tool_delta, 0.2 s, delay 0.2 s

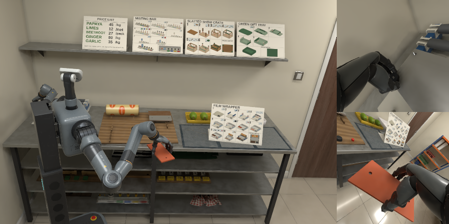R 5 930 1377, 0 100 0, 87 1 50, 84, tips 17 -4 124, 28 97 125, 6 97 125, -17 97 122. L -1057 1035 2112, 0 100 0, 96 0 -30, 25, tips 17 -23 124, 25 -64 125, 6 -64 125, -13 -40 67. Base. Camera 1131, 2 43 90, 100 -6 0

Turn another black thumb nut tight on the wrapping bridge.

R500500500500500500485t502533501i503481502m498489500r497494501 L500500501500500500480t503471491i499513495m500514494r500500495 B500500500
